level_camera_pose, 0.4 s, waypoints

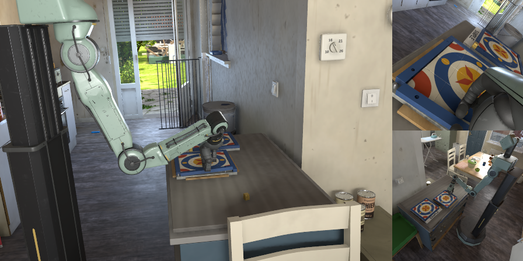R 16 576 1394, -5 100 -6, -13 6 99, 4, tips 23 38 129, 24 70 131, 8 54 76, -14 52 68. Base. Camera 617, -1 27 96, 100 5 0
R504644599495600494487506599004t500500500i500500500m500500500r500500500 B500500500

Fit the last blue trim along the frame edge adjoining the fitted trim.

R504645599495600494487505599000t500507496i501494497r500499500
